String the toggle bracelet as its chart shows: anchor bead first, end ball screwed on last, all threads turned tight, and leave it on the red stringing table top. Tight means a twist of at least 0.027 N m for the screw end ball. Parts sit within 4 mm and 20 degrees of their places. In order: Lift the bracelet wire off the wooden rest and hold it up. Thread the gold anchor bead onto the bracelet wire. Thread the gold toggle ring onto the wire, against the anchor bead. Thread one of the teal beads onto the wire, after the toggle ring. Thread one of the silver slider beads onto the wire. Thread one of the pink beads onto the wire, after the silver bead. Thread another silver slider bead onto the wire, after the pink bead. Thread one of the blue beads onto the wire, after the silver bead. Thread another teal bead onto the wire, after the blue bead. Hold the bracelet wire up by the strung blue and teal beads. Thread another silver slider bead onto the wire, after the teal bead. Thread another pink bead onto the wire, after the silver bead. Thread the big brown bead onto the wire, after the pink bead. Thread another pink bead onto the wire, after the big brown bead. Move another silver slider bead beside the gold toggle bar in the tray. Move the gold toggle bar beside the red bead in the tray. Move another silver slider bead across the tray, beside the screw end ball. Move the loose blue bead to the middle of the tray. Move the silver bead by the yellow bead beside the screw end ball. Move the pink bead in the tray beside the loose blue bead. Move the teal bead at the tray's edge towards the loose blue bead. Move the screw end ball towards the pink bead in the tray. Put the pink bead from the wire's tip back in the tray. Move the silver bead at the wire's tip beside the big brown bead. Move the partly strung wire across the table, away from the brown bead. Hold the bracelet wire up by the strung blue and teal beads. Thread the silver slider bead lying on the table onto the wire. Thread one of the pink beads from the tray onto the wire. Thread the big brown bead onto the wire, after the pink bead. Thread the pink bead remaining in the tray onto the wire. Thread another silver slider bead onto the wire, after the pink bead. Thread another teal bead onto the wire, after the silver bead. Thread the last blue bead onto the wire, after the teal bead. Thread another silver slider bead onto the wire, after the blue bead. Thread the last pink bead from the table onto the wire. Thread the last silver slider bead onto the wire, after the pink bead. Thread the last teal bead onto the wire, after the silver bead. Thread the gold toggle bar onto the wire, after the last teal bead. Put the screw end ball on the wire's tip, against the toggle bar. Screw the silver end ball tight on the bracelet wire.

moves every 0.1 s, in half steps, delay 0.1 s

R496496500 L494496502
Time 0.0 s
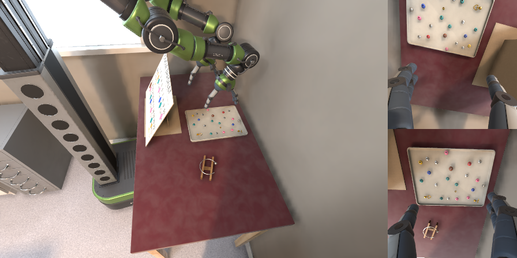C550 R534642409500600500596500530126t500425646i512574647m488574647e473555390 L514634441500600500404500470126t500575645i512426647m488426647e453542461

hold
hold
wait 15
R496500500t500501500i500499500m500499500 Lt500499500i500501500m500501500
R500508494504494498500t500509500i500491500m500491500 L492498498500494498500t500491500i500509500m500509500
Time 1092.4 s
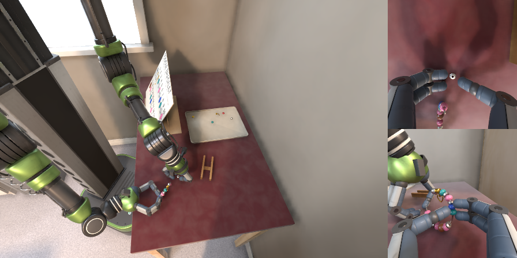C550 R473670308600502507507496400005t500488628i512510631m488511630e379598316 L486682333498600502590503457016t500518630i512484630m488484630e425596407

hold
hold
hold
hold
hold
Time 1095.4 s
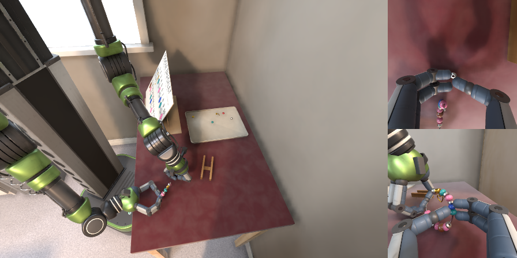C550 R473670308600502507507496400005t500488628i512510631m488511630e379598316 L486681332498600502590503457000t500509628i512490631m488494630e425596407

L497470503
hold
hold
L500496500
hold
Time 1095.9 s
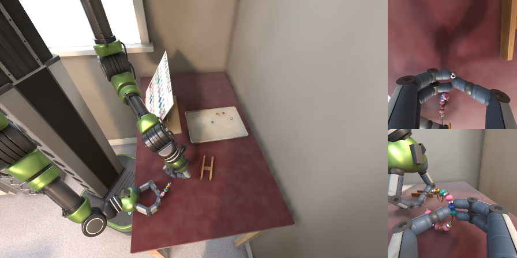C550 R473670308600502507507496400005t500488628i512510631m488511630e379598316 L486676333498600502590503457000t500509628i512490631m488494630e424597408

hold
hold
hold
hold
hold
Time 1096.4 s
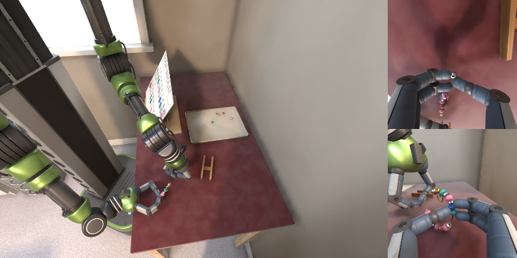C550 R473670308600502507507496400005t500488628i512510631m488511630e379598316 L486676333498600502590503457000t500509629i512490631m488494630e424597408

hold
hold
hold
hold
L499482498499500508500
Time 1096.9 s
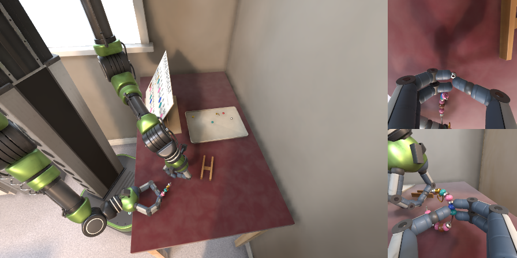C550 R473670308600502507507496400005t500488628i512510631m488511630e379598316 L486676332498600502590503457000t500509628i512490631m488494630e424597408

L498466494497498518500
L496448483494496528500i500504498m500501500
L493444472493496536500
L488448463493494542500
L486460457493496546500
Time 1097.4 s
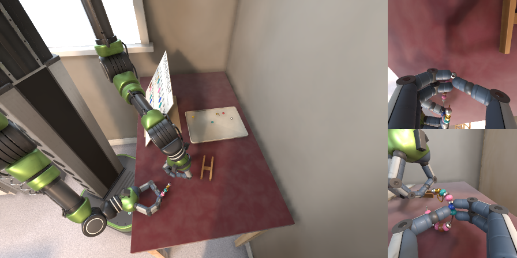C550 R473670308600502507507496400005t500488628i512510631m488511630e379598316 L485669330484599499590514458000t500509629i512490631m488494630e426596406

L483480463492494545500
L483496470493496542500
Rt500503499i500495496m500496498 L485512481
L487520490
L488522497498500507500
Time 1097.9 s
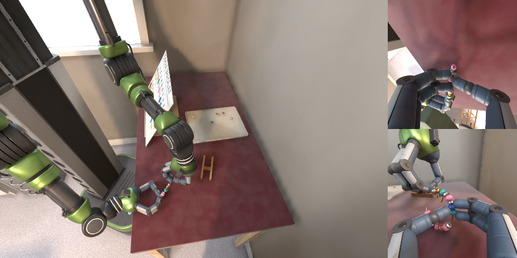C550 R473670308600502507507496400005t500488629i512510630m488511630e379598316 L482667323459591494584535460000t500509629i512490631m488495630e434594399

L489520499
hold
hold
hold
hold
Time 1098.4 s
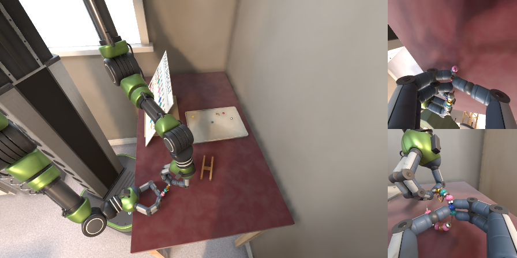C550 R473670308600502507507496400005t500488629i512510630m488511630e379598316 L480670323457590494584537459000t500509629i512490631m488495630e435593398

hold
hold
hold
hold
hold
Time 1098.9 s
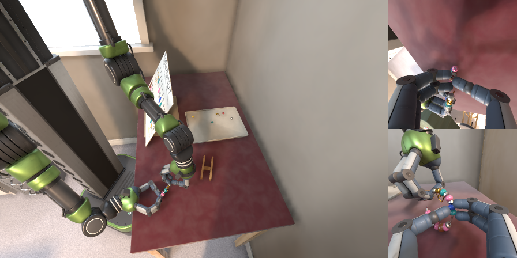C550 R473670308600502507507496400005t500488629i512510630m488511630e379598316 L480670323457590493584537459000t500509629i512490631m488495630e435593398

hold
hold
hold
hold
Rt500504498i500496498
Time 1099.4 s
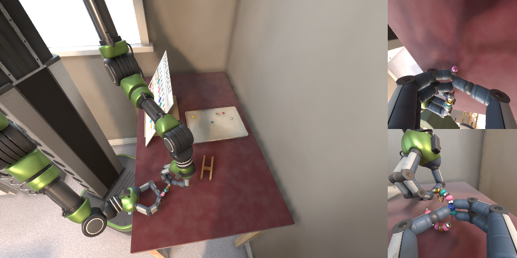C550 R473670308600502507507496400005t500488629i512510630m488511630e379598316 L480670323457590493584537459000t500509629i512490631m488495630e435593398

hold
hold
hold
hold
hold
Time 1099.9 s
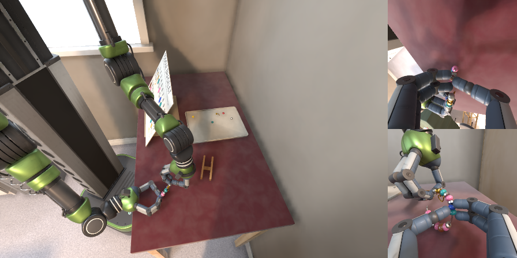C550 R473670308600502507507496400005t500488629i512510630m488511630e379598316 L480670323457590493584537459000t500509629i512490631m488495630e435593398

hold
hold
hold
hold
hold
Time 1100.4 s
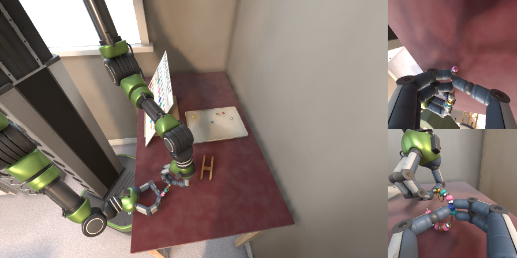C550 R473670308600502507507496400005t500488629i512510630m488511630e379598316 L480670323457590493584537459000t500509629i512490631m488495630e435593398

hold
hold
hold
hold
hold
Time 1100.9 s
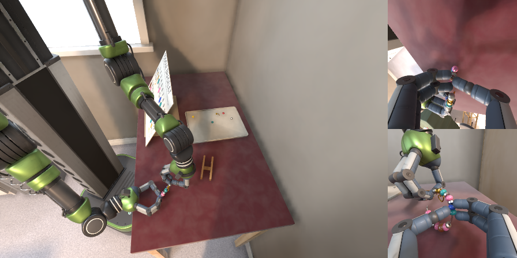C550 R473670308600502507507496400005t500488629i512509630m488511630e379598316 L480670323457590493584537459000t500509629i512490631m488495630e435593398

hold
Li500505497
hold
hold
hold
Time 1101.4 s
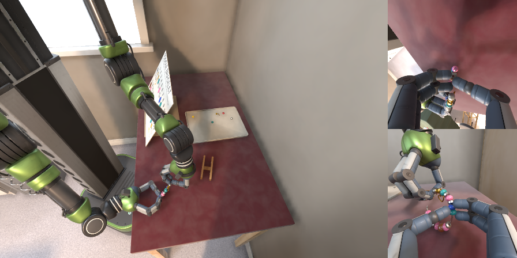C550 R473670308600502507507496400005t500488629i512509630m488511630e379598316 L480670323457590493584537459000t500509629i512490631m488495630e435593398

hold
hold
hold
hold
hold
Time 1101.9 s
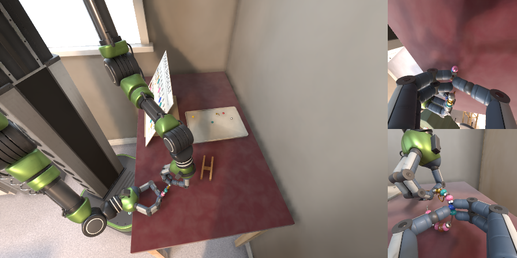C550 R473670308600502507507496400005t500488629i512509630m488511630e379598316 L480670323457590493584537459000t500509629i512490631m488495630e435593398

hold
hold
hold
hold
hold
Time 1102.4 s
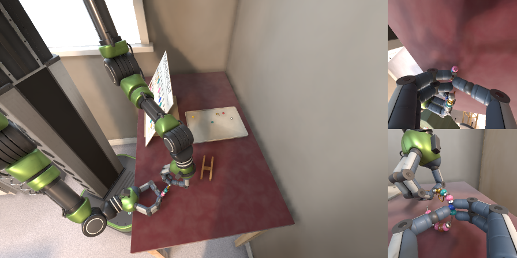C550 R473670308600502507507496400005t500488629i512509630m488511630e379598316 L480670323457590493584537459000t500509629i512490631m488495630e435593398

hold
hold
hold
hold
hold
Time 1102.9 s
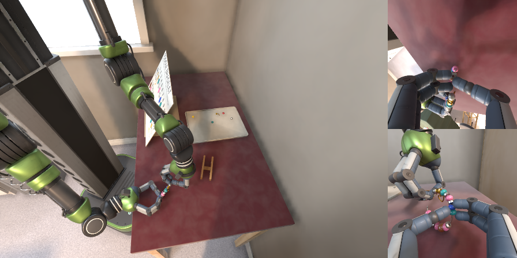C550 R473670308600502507507496400005t500488629i512509630m488511630e379598316 L480670323457590493584537459000t500509629i512490631m488495630e435593398

hold
hold
hold
hold
hold
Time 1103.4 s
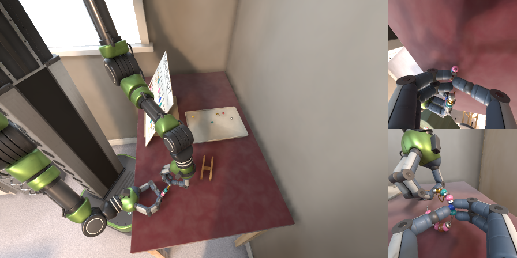C550 R473670308600502507507496400005t500488629i512509630m488511630e379598316 L480670323457590493584537459000t500509629i512490631m488495630e435593398

hold
hold
hold
hold
hold
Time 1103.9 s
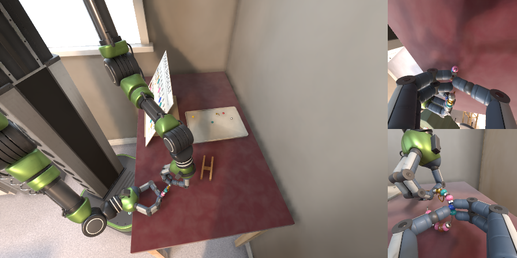C550 R473670308600502507507496400005t500488629i512509630m488511630e379598316 L480670323457590493584537459000t500509629i512490631m488495630e435593398

hold
hold
hold
hold
hold
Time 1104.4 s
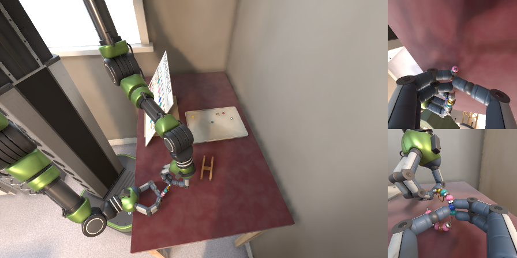C550 R473670308600502507507496400005t500488629i512509630m488511630e379598316 L480670323457590493584537459000t500509629i512490631m488495630e435593398

hold
hold
hold
Rt500505497i500497498
hold
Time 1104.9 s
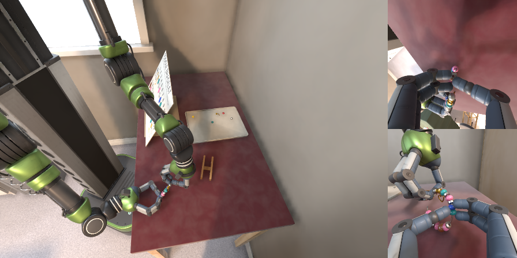C550 R473670308600502507507496400005t500488629i512509630m488511630e379598316 L480670323457590493584537459000t500509629i512490631m488495630e435593398

hold
hold
hold
hold
hold
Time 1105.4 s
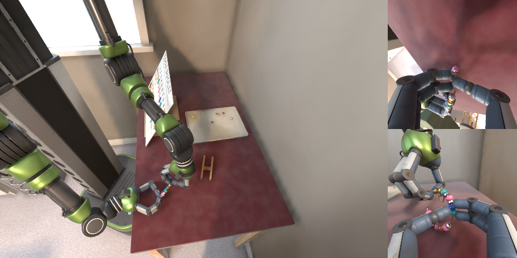C550 R473670308600502507507496400004t500489628i512510630m488511630e379598316 L480670323457590493584537459000t500509629i512490631m488495630e435593398

hold
hold
hold
hold
L497508500
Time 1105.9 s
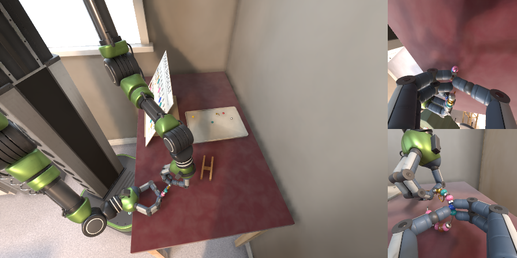C550 R473670308600502507507496400004t500489628i512510630m488511630e379598316 L480670323457590493584537459000t500509629i512490631m488495630e435593398

L499514498
L496516498
L496514498
L494512499
L496510501
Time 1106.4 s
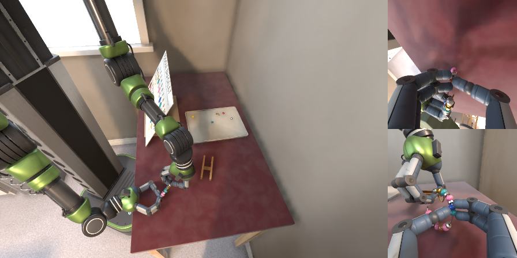C550 R473670308600502507507496400004t500489628i512510630m488511630e379598316 L480673322457590494584537459000t500509629i512490631m488495630e435593397

hold
L496504501
hold
hold
L498500501
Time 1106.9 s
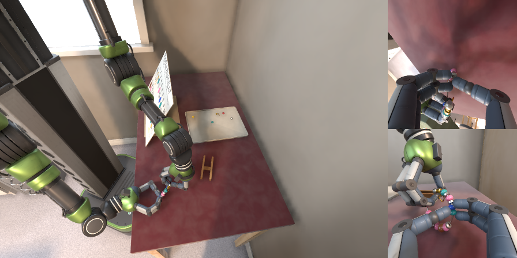C550 R473670308600502507507496400004t500489628i512510630m488511630e379598316 L479674322457590493584537459000t500509629i512490631m488495630e435593397

hold
hold
hold
hold
hold
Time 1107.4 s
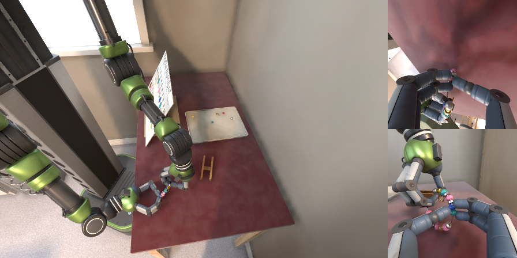C550 R473670308600502507507496400004t500489628i512510630m488511630e379598316 L479674322457590493584537459000t500509629i512490631m488495630e435593397

hold
Rt500504499m500495498
hold
hold
hold
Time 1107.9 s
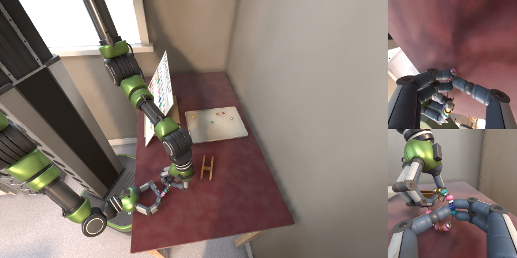C550 R473670308600502507507496400005t500489629i512510630m488511630e379598316 L479674322457590493584537459000t500509629i512490631m488495630e435593397

hold
hold
hold
hold
hold
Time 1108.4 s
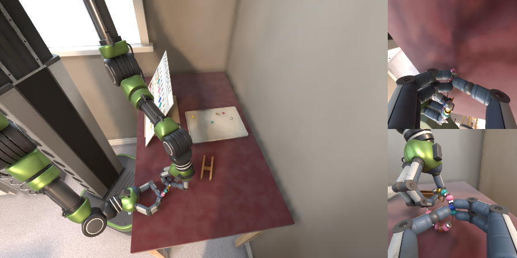C550 R473670308600502507507496400005t500489629i512510630m488511630e379598316 L479674322457590493584537459000t500509629i512490631m488495630e435593397

hold
hold
hold
hold
hold
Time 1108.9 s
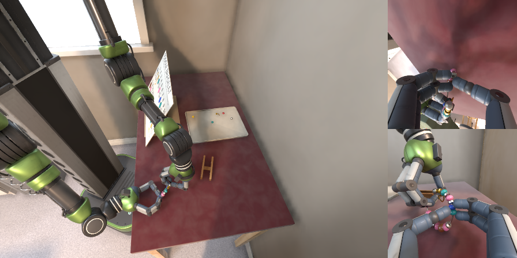C550 R473670308600502507507496400005t500489629i512510630m488511630e379598316 L479674322457590493584537459000t500509629i512490631m488495630e435593397

hold
hold
hold
hold
hold
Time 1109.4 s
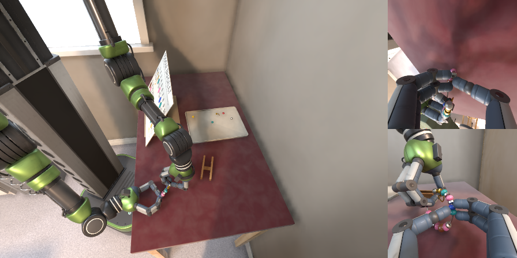C550 R473670308600502507507496400005t500489629i512510630m488511630e379598316 L479674322457590493584537459000t500509629i512490631m488495630e435593397

hold
hold
hold
hold
hold
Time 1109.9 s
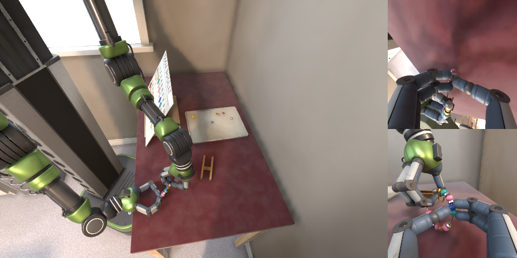C550 R473670308600502507507496400005t500489629i512510630m488511630e379598316 L479674322457590493584537459000t500509629i512490631m488495630e435593397

hold
hold
hold
hold
hold
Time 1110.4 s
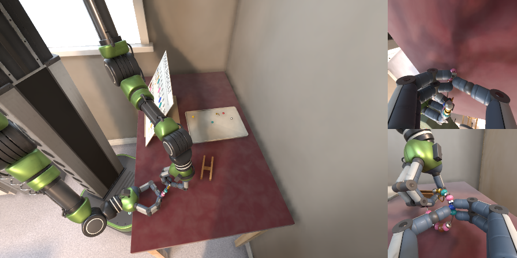C550 R473670308600502507507496400005t500489629i512510630m488511630e379598316 L479674322457590493584537459000t500509629i512490631m488495630e435593397

hold
hold
hold
hold
hold
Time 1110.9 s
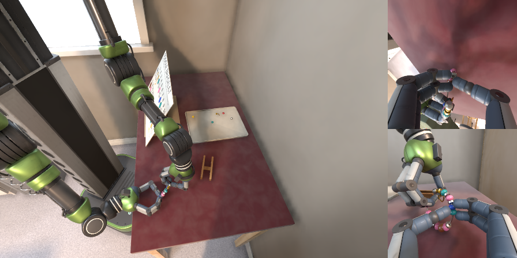C550 R473670308600502507507496400005t500489629i512510630m488511630e379598316 L479674322457590493584537459000t500509629i512490631m488495630e435593397

hold
hold
hold
hold
hold
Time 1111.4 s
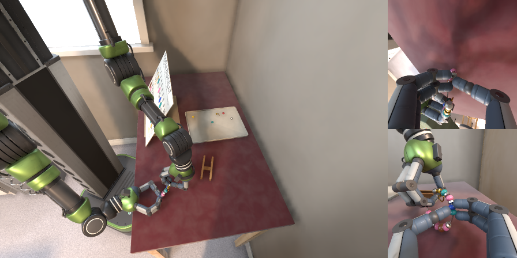C550 R473670308600502507507496400005t500489629i512510630m488511630e379598316 L479674322457590493584537459000t500509629i512490631m488495630e435593397

hold
hold
hold
hold
hold
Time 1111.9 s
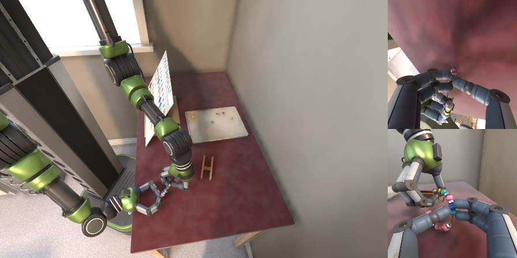C550 R473670308600502507507496400005t500489629i512510630m488511630e379598316 L479674322457590493584537459000t500509629i512490631m488495630e435593397

hold
hold
hold
hold
hold
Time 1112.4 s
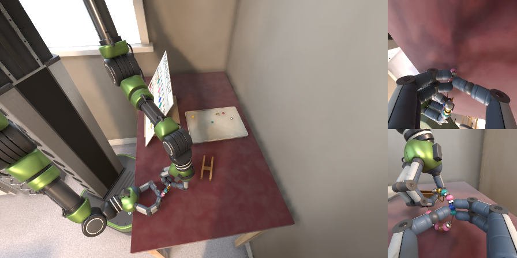C550 R473670308600502507507496400005t500489629i512510630m488511630e379598316 L479674322457590493584537459000t500509629i512490631m488495630e435593397

hold
L497500503
L497502503
L496506501
L496506501
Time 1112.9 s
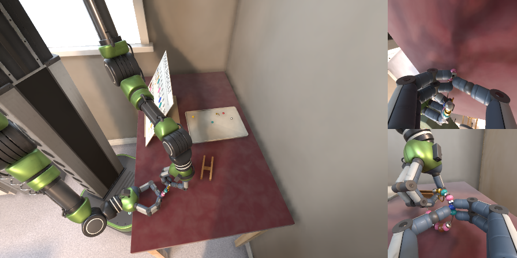C550 R473670308600502507507496400005t500489629i512510630m488511630e379598316 L479674322457590493584537459000t500509629i512490631m488495630e435593397

hold
hold
hold
L498500501
hold
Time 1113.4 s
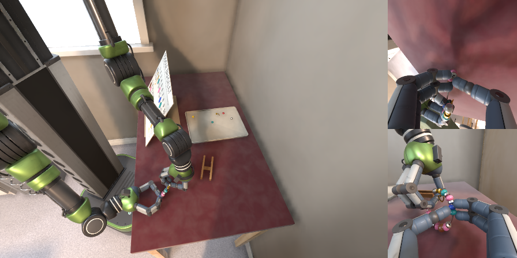C550 R473670308600502507507496400005t500489629i512510630m488511630e379598316 L479675322457590493584537459000t500509629i512490631m488495630e435593397

hold
hold
hold
hold
hold
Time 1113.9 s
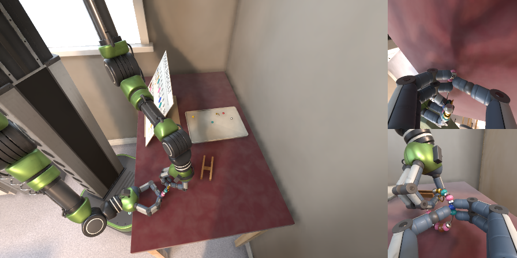C550 R473670308600502507507496400005t500489629i512510630m488511630e379598316 L479675322457590493584537459000t500509629i512490631m488495630e435593397

hold
hold
hold
hold
hold
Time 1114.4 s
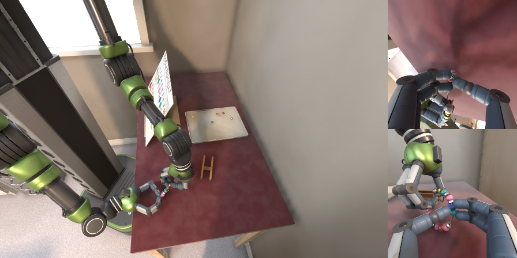C550 R473670308600502507507496400005t500489629i512510630m488511630e379598316 L479675322457590493584537459000t500509629i512490631m488495630e435593397

hold
hold
hold
hold
hold
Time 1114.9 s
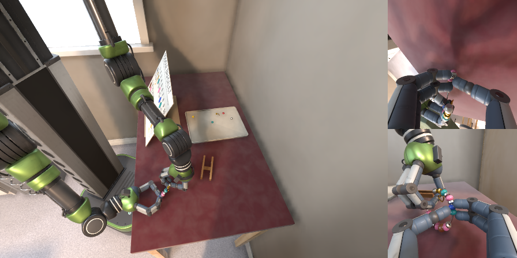C550 R473670308600502507507496400005t500489629i512510630m488511630e379598316 L479675322457590493584537459000t500509629i512490631m488495630e435593397

hold
hold
hold
hold
hold
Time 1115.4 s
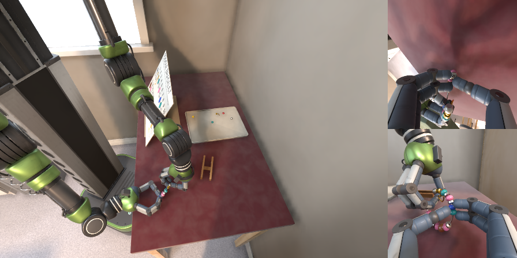C550 R473670308600502507507496400005t500489629i512510630m488511630e379598316 L479675322457590493584537459000t500509629i512490631m488495630e435593397

hold
hold
hold
hold
hold
